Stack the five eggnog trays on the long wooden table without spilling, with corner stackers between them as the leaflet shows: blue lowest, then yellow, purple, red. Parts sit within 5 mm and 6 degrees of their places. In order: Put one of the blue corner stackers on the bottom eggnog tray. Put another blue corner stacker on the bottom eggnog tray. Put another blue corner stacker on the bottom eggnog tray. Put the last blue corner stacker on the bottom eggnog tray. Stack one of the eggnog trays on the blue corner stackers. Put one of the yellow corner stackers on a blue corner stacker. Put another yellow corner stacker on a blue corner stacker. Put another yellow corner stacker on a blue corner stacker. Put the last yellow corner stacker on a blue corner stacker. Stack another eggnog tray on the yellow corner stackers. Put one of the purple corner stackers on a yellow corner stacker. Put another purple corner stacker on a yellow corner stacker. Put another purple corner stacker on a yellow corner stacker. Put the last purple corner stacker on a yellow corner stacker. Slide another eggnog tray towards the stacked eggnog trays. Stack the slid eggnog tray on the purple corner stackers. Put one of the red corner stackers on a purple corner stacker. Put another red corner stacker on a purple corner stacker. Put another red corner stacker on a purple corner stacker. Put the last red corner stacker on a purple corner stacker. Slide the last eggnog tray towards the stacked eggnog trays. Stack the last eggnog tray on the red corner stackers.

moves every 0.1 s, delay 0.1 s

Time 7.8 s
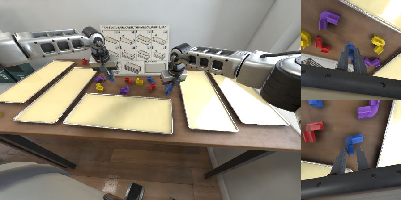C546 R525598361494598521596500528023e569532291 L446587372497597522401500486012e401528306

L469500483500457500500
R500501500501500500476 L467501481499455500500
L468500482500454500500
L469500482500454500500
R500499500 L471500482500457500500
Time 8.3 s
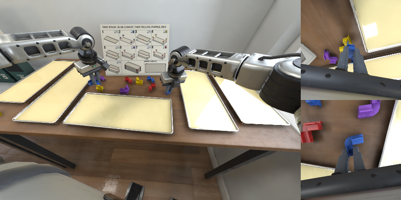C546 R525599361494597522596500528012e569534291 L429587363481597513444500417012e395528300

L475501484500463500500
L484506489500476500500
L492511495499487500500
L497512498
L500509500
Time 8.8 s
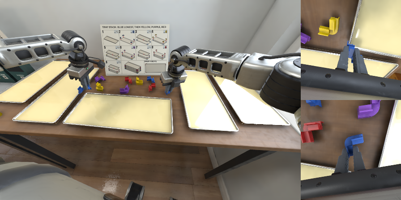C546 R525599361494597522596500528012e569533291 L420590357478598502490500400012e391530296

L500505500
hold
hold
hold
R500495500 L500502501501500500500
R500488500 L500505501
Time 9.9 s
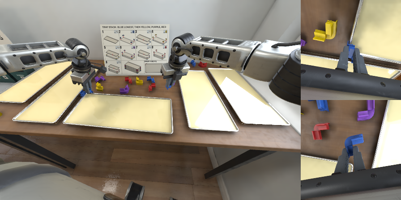C546 R525588361493597522595500530012e570528290 L420595356478597503490500400012e391531296

R497499477500467500500 L501504498
R496499471500460500500 L500504500
R496500468500456500500 L500504500
R496501468499455501500
R497501468499455500500 L500501500500500500514
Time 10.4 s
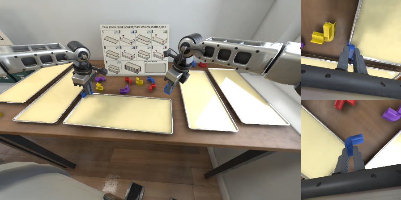C546 R523587348482597514559499581012e582528287 L420597356478597503490501401012e391531296

R497500468500454500500 L500501500500500500512
R498500468500454500500
R498500467499455500500
R499500467499455500500
R499500468500454500500
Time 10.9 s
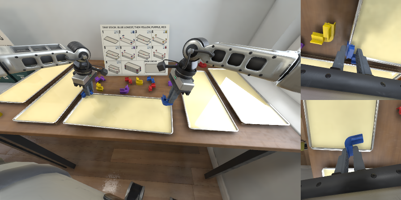C546 R522587330478597495476500597012e588531284 L420598356478597503490500401024e391531296

R499500468500455500500
R500500468500455500500
R500500470500456500500
R500500473499460500500
R500501478499466499500
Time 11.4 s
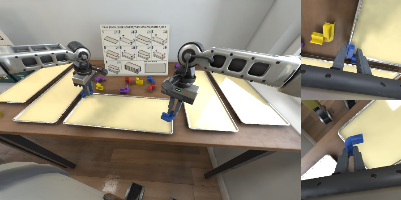C546 R522587311491597479408499538012e588533284 L420597356478597503490501401024e391531296

R500506486500478500500
R500511493500489500500
R500511497
R499509499
R500505500
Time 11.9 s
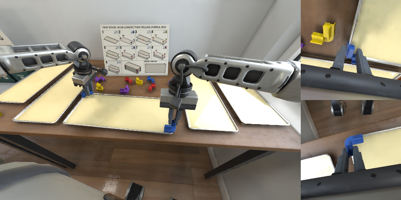C546 R522591305498597477400500510012e587535285 L420597356478597503490501401024e391531296

hold
hold
hold
R500502501
R500505501500499500500
R499508501e500500500
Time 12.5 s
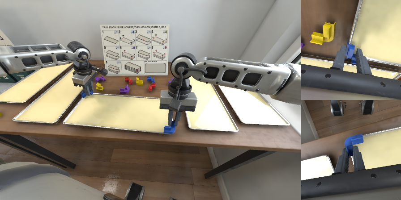C546 R522592306498597477401500510012e587536285 L420597356478597503490501401024e391531296

R499508501
R498506502
R498504502
R499503502
R499503502
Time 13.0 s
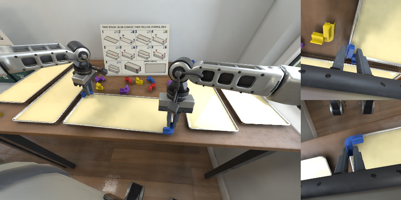C546 R522595306498597477400500509012e586536285 L420597356478597503490501401024e391531296

R500504501 L500500501
R500504501
hold
R500501501501500500514
R500501501501500500512
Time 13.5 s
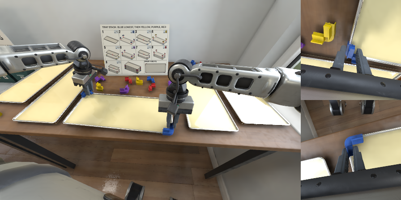C546 R522597306498597477400500509012e586537285 L420597356478597503490501401024e391531297

R500500500
hold
hold
hold
R500495500
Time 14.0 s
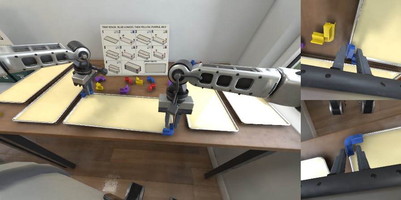C546 R522597306498597478400500509024e586537285 L420597356478597503490501401024e391531297

R500489500500501500500
R501480499501503500500
R502475497504507500500
R506480493509516498500
R510489489514526496500
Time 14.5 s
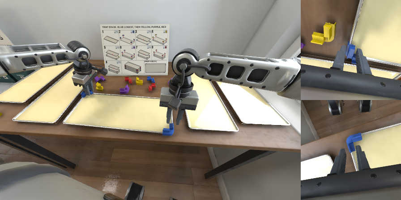C546 R522588305497598483402500518024e588533284 L420597356478597503490501401024e391531296

R514496485517534492500
R517499483518539489500
R519500482517541486500
R520499480515540484500
R519498480512537484500
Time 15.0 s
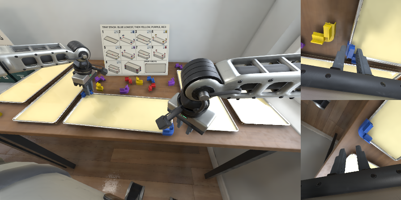C546 R531586297516598512435501576024e594523280 L420597356478597503490501401024e391531297

R516498483509532485500
R511499488505522489500e480489507
R506499494502512494500e487489503
R502500497e494492500
Re498498500
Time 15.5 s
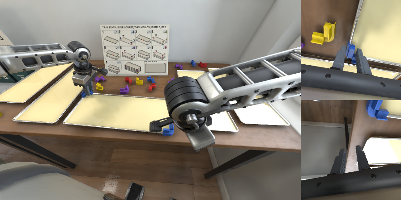C546 R538586290540591512473499596024e585516283 L420597356478597503490501401024e391531297

hold
R500500500500500500500
R501500500
R505500501499502500500 L500496500
R511500503499505500500 L501490499499500500500
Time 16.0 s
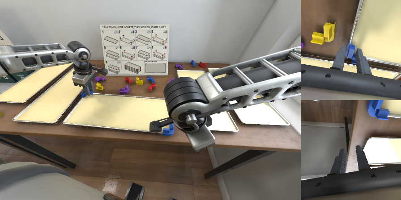C546 R538586290540591512473500596024e585516283 L420597356478597503490500401024e391531297

R526500506500512500500 L504480499499501500500
R541500510500519500500 L509475499500503500500
R552500513500523500500 L523479498500509500500
R557500514500525500500 L537488496500514500500
R559500515500526500500 L549495495500518500500
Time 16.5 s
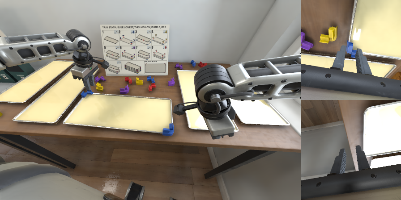C546 R558586295542591498504500600024e599517276 L428587355478598504480500402024e392529297

R559500515500526499500 L556498494500521500500
R559500515501527499500 L559500493500523500500e525493522
R558500515501527499500 L560500493500523500500e531492524
R558499515500526499500 L560500493500523500500e533493523
R556500516500526500500 L560500493500523500500
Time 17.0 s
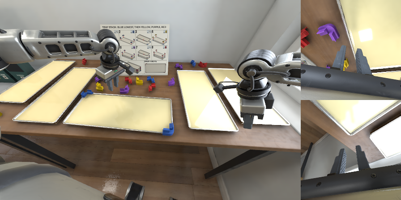C546 R590586303535591477553500585024e614520261 L459586352481597513443500418024e405526309

R552500515500524500500 L560500493500522500500
R545500512500521499500 L560500493500522499500
R529500508501514499500 L560501493500523499500
R514500505501507499500 L560501492500523500500
R505500503 L560499492500522500500
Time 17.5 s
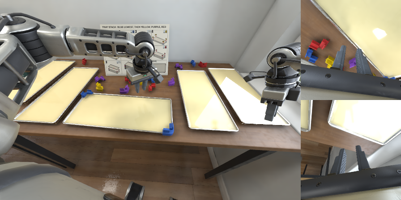C546 R613586309524591466581500559024e616523259 L492586348488597520413500450024e426524320

L560500492500522499500
L560500492500523499500
L560500493500523500500
R500500500 L560500492500522500500e551501497
L560500492500522499500e549500493
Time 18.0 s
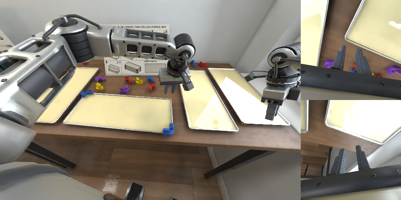C546 R614586310525591466581500559024e616523259 L529586343498597522400499495024e459526323

Re499497501 L560500492500523499500
L559500492501523499500
L554500493501520499500
L545500494500517500500
L529500496500511500500
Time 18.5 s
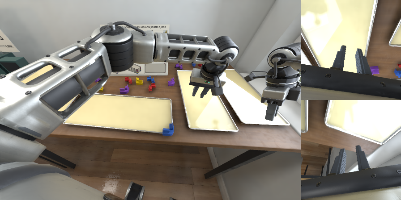C546 R614586310525591466581500559024e616522259 L559587339507598521406500534024e485528315

L515500499501506499500
L505499501
hold
hold
hold
hold
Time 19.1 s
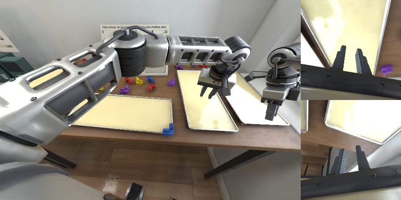C546 R614586310525591466581500559024e616522259 L563586339509597521408500539024e488529313

B500500499
B502500491
B506500476
R501500500 L501501500 B510500459
R502501499 L502501500 B514499446
B516499438
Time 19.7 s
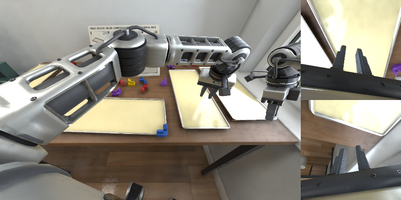C546 R614586310525591466581500559024e615522261 L563586339509597521408500539024e486529312

L501500499 B516499435
B515499437
B513499445
B510500458
B506500474
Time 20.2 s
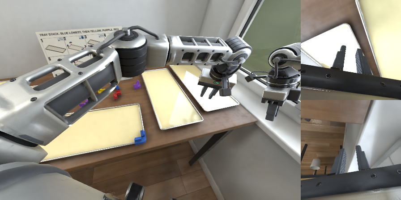C546 R614586309525591466581500559024e615522260 L564587339509597521408500539024e486529312

R499499501 L498500501 B504500491
R499499501 B508500511
L499500501 B517500530
R498501503 L499501503 B527501546
L499501503 B535502557
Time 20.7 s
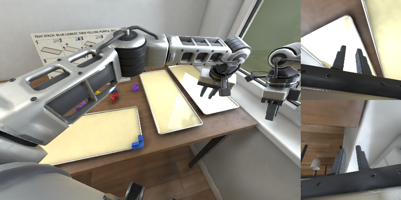C545 R614586310525591467581500559024e616522256 L563586339509597521408500539024e489529312

B537502560
L499500500 B534502554
B526501542
B515500526
L501499498 B505500511
